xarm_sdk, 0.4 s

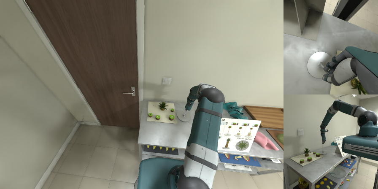R 647 -217 172, 52 -30 -80, -69 40 -60, 6, tips 15 32 125, 24 53 126, 6 54 126. Base. Camera 21 182 918, 71 8 -70, 11 -99 0
arm.set_servo_cartesian([646.7, -217.1, 171.8, -142.9, 0.0, -119.7])
arm.set_gripper_position(57)
arm.move_thumb(14.9, 31.7, 124.7)
arm.move_index(24.3, 52.8, 126.3)
arm.move_middle(6.3, 53.5, 126.0)
base.move(0.0, 0.0, 0.0)

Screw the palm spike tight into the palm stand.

arm.set_servo_cartesian([647.1, -217.7, 172.1, -142.9, 0.0, -120.8])
arm.set_gripper_position(0)
arm.move_thumb(16.0, 49.2, 119.6)
arm.move_index(22.3, 46.8, 122.8)
arm.move_middle(5.4, 48.8, 122.0)
base.move(0.1, 0.0, 0.0)
